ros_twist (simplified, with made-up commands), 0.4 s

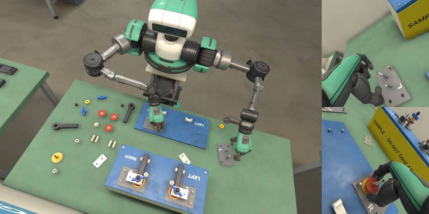R 441 60 45, 0 2 -100, 87 50 1, 36, tips 16 20 124, 23 72 125, 6 70 125, -10 43 56, -22 42 51. L 492 473 83, 1 -1 -100, -96 -26 -1, 32, tips 16 -15 108, 16 -79 108, 6 -44 74, -10 -41 66, -22 -39 59. Base. Camera 912 128 990, -52 -8 -85, -27 96 8

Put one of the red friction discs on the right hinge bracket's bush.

right_twist: {linear: {x: -0.001, y: 0.000, z: -0.020}, angular: {x: 0.00, y: 0.00, z: 0.00}}
right_gripper: {position: 0.022}
right_thumb: {thumb_x: 0.000, thumb_y: 0.000, thumb_z: 0.000}
right_index: {index_x: 0.000, index_y: 0.000, index_z: 0.000}
right_middle: {middle_x: 0.000, middle_y: 0.000, middle_z: 0.000}
right_ring: {ring_x: 0.000, ring_y: 0.000, ring_z: 0.000}
right_little: {little_x: 0.000, little_y: 0.000, little_z: 0.000}
left_twist: {linear: {x: 0.000, y: 0.000, z: 0.000}, angular: {x: 0.00, y: 0.00, z: 0.00}}
left_gripper: {position: 0.032}
left_thumb: {thumb_x: 0.000, thumb_y: 0.000, thumb_z: 0.000}
left_index: {index_x: 0.000, index_y: 0.000, index_z: 0.000}
left_middle: {middle_x: 0.000, middle_y: 0.000, middle_z: 0.000}
left_ring: {ring_x: 0.000, ring_y: 0.000, ring_z: 0.000}
left_little: {little_x: 0.000, little_y: 0.000, little_z: 0.000}
cmd_vel: {linear: {x: 0.000, y: 0.000}, angular: {z: 0.000}}
